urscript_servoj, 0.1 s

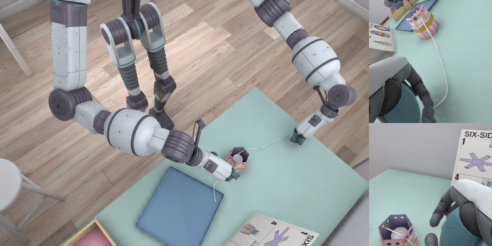R joints 32 29 -26 98 48 -59 27, 709 -103 914, -3 49 -87, 99 15 5, 4, tips 24 40 133, 27 76 135, 9 54 93. L joints 55 29 -40 55 81 -75 -87, 787 265 820, 12 4 -99, -3 100 3, 0, tips 24 -49 134, 28 -64 136, 9 -56 78. Torso joints 561. Base. Camera 880 -490 1932, -34 32 -88, 60 80 6
servoj([0.5602, 0.5026, -0.4482, 1.7101, 0.8300, -1.0259, 0.4668]) # right
rq_move(246) # right
set_thumb([0.024, 0.040, 0.133]) # right
set_index([0.027, 0.076, 0.135]) # right
set_middle([0.009, 0.054, 0.093]) # right
servoj([0.9656, 0.5104, -0.6990, 0.9551, 1.4124, -1.3032, -1.5130]) # left
rq_move(255) # left
set_thumb([0.024, -0.049, 0.134]) # left
set_index([0.028, -0.064, 0.136]) # left
set_middle([0.009, -0.056, 0.078]) # left
set_torso([0.561])
set_base([0.000, 0.000, 0.0000])

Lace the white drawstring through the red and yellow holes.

servoj([0.5600, 0.5027, -0.4477, 1.7103, 0.8310, -1.0254, 0.4664]) # right
rq_move(245) # right
servoj([1.0199, 0.4671, -0.7416, 0.8813, 1.3967, -1.3673, -1.6335]) # left
set_thumb([0.025, -0.059, 0.128]) # left
set_index([0.030, -0.054, 0.129]) # left
set_base([0.000, 0.000, 0.0001])
